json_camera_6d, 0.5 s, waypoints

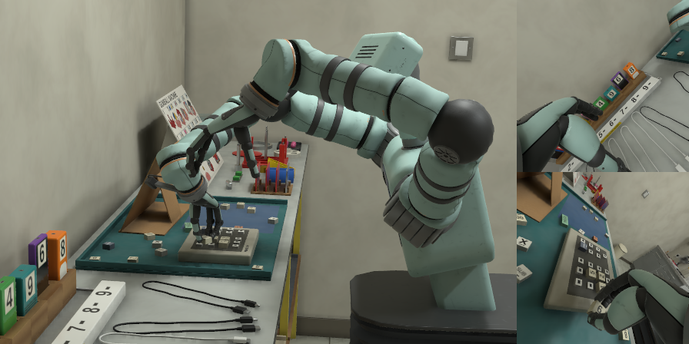R -117 138 1861, -3 98 21, 63 -15 76, 16, tips 12 25 104, 17 53 105, 4 54 105. L -55 -2 1386, -3 98 22, 100 4 -8, 81, tips 13 10 103, 18 -89 104, 3 -90 105. Base. Camera 616, 3 -98 -22
{"right": {"position": [-0.117, 0.138, 1.861], "rotation": [-0.778, -0.154, 0.609, 0.627, -0.148, 0.765], "gripper": 0.016, "thumb": [0.012, 0.025, 0.104], "index": [0.017, 0.053, 0.105], "middle": [0.004, 0.054, 0.105]}, "left": {"position": [-0.055, -0.002, 1.386], "rotation": [0.084, -0.216, 0.973, 0.996, 0.045, -0.076], "gripper": 0.081, "thumb": [0.013, 0.010, 0.103], "index": [0.018, -0.089, 0.104], "middle": [0.003, -0.090, 0.105]}, "base": [0.000, 0.000, 0.000]}

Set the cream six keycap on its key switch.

{"right": {"position": [-0.109, 0.129, 1.903], "rotation": [-0.966, 0.032, -0.258, -0.259, -0.217, 0.941], "gripper": 0.001, "thumb": [0.014, 0.036, 0.101], "index": [0.017, 0.045, 0.103], "middle": [0.004, 0.052, 0.104]}, "left": {"position": [-0.054, -0.002, 1.386], "rotation": [0.084, -0.216, 0.973, 0.996, 0.045, -0.076], "gripper": 0.081, "thumb": [0.013, 0.010, 0.103], "index": [0.018, -0.089, 0.104], "middle": [0.003, -0.090, 0.105]}, "base": [0.000, 0.000, 0.000]}
